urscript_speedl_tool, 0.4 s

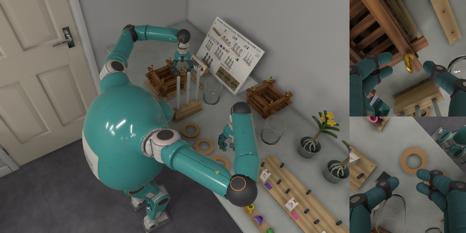R 245 972 619, 0 100 -1, -97 0 23, 25, tips 0 -22 146, 12 21 147, -12 20 146. L 50 1037 1172, -1 100 0, 100 1 -7, 46, tips 0 32 145, 12 -31 146, -12 -31 146. Base. Camera 1178, 1 78 63, 100 -1 0

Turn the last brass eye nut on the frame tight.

speedl(in_tool([0.000, 0.000, 0.000, 0.00, 0.00, 0.00]), a=5) # right
rq_move(204) # right
set_thumb([0.000, 0.000, 0.000]) # right
set_index([0.000, 0.000, 0.000]) # right
set_middle([0.000, 0.000, 0.000]) # right
speedl(in_tool([0.001, -0.001, 0.000, 0.00, 0.00, -0.01]), a=5) # left
rq_move(217) # left
set_thumb([0.000, -0.050, -0.005]) # left
set_index([0.000, 0.044, -0.007]) # left
set_middle([0.000, 0.000, 0.000]) # left
set_base([0.000, 0.000, 0.000])
